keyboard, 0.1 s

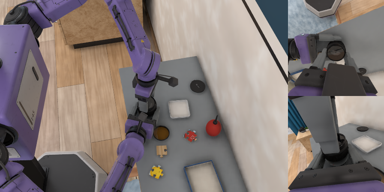R -16 1026 646, 26 27 93, 96 0 -27, 69. L -15 973 645, -1 100 0, 36 0 93, 59. Base. Camera 1858, -2 82 57, 100 3 0

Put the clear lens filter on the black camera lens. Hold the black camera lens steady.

R> x5 L> e10 x2
